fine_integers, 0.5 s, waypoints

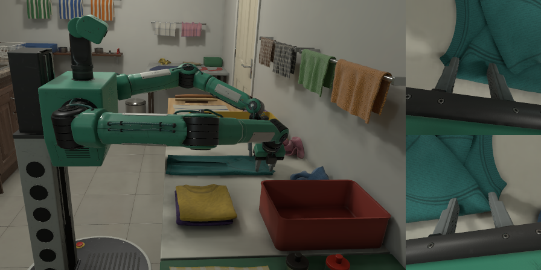R 745 -59 29, 0 43 -90, 100 0 0, 46. L 749 78 31, 1 -43 -90, -100 -1 -1, 44. Base. Camera 372 -1257 610, 9 93 -34, 100 -9 3
74516,-5889,2929,-19755,-19745,-4467,4574,74850,7813,3118,19876,-19757,4569,4391,0,0,0

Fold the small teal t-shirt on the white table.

74413,-5813,2417,-19758,-19782,-4560,4273,74769,7820,2558,19874,-19766,4565,4391,-1,-14,-1
